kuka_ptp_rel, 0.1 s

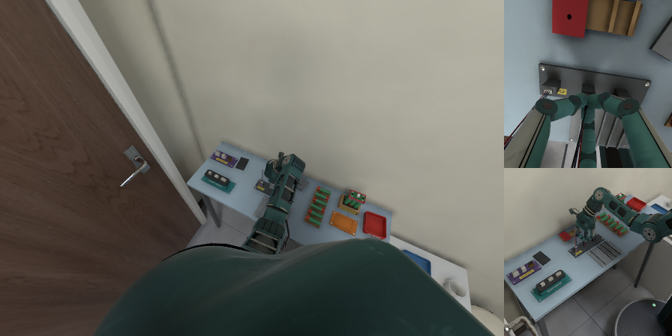R joints 58 27 73 36 -81 116, 389 -375 64, 0 0 -100, -99 -10 0, 0, tips 0 -9 152, 6 3 150, -6 3 149. Torso joints 720. Base. Head -35 55. Camera 89 -42 824, 47 -33 -82, -57 -82 0

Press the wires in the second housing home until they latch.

; hold
